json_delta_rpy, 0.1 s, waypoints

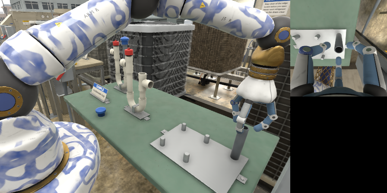R 508 -339 135, -1 1 -100, -65 -76 0, 49, tips 0 -32 146, 28 16 146, -28 16 146. Base. Camera 12 -348 413, 72 55 -43, 61 -79 1

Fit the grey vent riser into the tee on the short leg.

{"arm": {"position": {"x": -0.6, "y": 0.0, "z": -22.3}, "rotation": {"roll": -0.1, "pitch": -0.1, "yaw": 0.0}, "grip": 0.28, "thumb": {"thumb_x": 0.0, "thumb_y": 5.2, "thumb_z": 0.0}, "index": {"index_x": -5.0, "index_y": -2.5, "index_z": 0.0}, "middle": {"middle_x": 4.1, "middle_y": -2.3, "middle_z": 0.0}}, "base": {"forward": -0.4, "left": 0.0, "turn_left": 0.0}}
